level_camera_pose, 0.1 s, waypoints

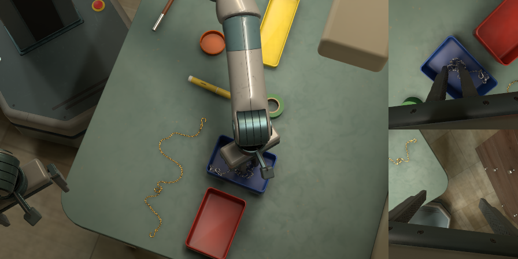R -369 1321 273, 0 100 0, -86 0 -52, 128. L 88 1511 403, 2 100 -4, -86 0 -51, 26. Camera 1537, -3 95 31, 100 3 0
R408830318500600500414500448128 L522878351502600496414500449026

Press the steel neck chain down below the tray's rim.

L522865351502600496414500448026
